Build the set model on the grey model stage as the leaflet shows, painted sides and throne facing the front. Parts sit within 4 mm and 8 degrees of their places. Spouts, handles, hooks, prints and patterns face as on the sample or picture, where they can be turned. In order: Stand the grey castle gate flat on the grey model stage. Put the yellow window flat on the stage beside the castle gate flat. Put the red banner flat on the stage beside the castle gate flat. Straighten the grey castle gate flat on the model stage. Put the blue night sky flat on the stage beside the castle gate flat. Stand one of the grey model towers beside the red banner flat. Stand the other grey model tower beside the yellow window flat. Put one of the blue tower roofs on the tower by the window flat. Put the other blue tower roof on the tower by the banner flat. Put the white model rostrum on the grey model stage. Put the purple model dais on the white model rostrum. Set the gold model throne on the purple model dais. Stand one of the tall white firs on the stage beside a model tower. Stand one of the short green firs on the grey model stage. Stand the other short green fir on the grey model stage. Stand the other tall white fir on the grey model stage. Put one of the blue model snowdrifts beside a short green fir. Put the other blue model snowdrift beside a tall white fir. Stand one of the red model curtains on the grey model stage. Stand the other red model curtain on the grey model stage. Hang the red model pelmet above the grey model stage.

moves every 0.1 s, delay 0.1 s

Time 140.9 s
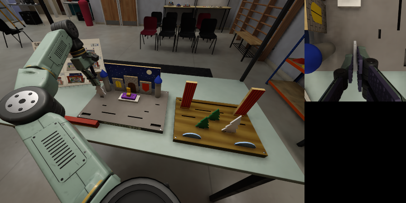C544 R423588383520598496480500402005e426553299

R500505500
R500505500
R500504500
hold
hold
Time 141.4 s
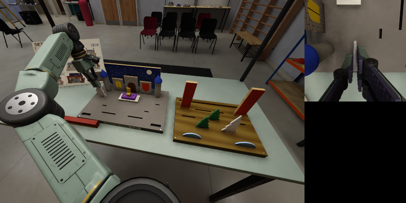C544 R423590383520598496480500402005e425554299

R500504500
R500508500
R500507500
hold
hold
R500500500500500500510
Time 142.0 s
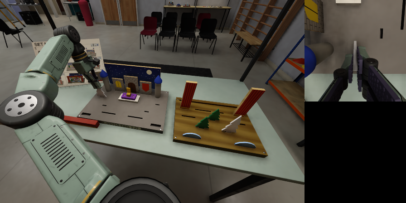C544 R423592383520598496481500402005e424555299

R500500500500500500508
hold
hold
hold
hold
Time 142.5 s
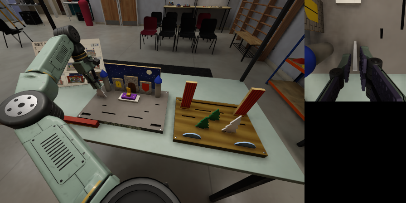C544 R423592383520598496481500402014e424555299

hold
hold
hold
hold
hold
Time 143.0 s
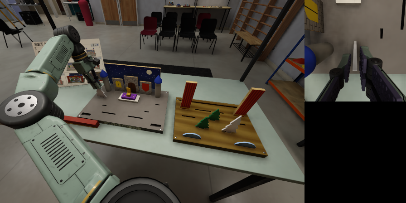C544 R423592383520598496481500402014e424555299

hold
R500479500
R502460500
R514454496
R527466492500500501507
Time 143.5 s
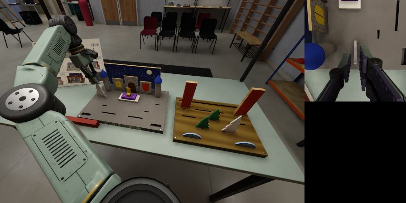C544 R424582382520598496481500402014e427551300

R540483487500500502500
R550496483500500502500
R554503480500500502500
R555505479500500501500
R554504479500500501500
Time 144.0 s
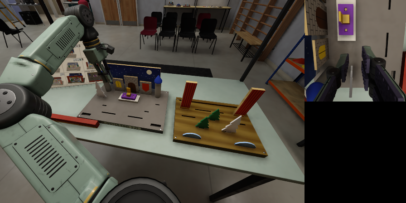C544 R447576375516599497481500402021e424546293

R555504479500500501500e498494492
R554504478500500501500e501492496
R553504478500500501500e503492499
R554504478500500501500
R555504478500500501500
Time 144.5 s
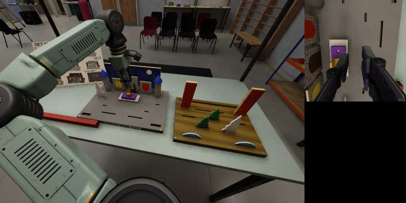C544 R475578363513599498481500402021e423543289

R554504479500500501500
R553504480500500501500
R554504480500500501500e514502521
R554504480500500501500e517504525
R555504481500500501500e521500526
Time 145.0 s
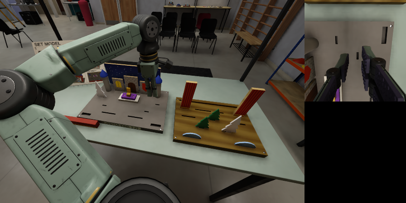C544 R502580352510600498481500402021e429539295

R556504482500500501500e526502530
R557504483500501501500e531502532
R555504486500500501500e535504533
R556503487501500502500e540504533
R557504488e544500530
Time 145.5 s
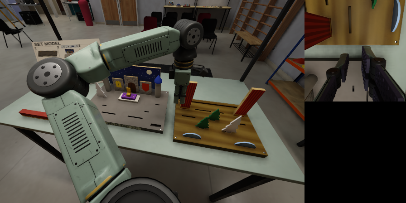C544 R531582344506600499481500402021e443540310

R556504490500500501500e547494524
R556504492500500501500e550500525
R557504495501500502500e554508525
R557506497
R549516498501500502500
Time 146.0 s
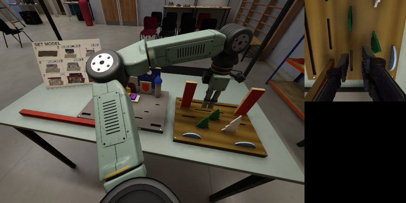C544 R561584339503600499481500402021e468540325

R537527500
R521538501501500501500
R507540501
R499527500500500500500
R499510500
